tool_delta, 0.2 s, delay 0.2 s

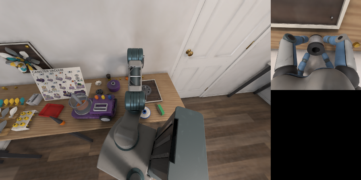R -8 731 786, -3 98 20, -81 -14 57, 71, tips 0 -45 157, 45 0 158, 0 45 157, -45 0 158. Base. Head -69 52. Camera 782, 0 79 62, 100 0 0

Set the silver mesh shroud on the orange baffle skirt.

R500500500500500500487t500507500i492500500m500493500r507500500 B500500500
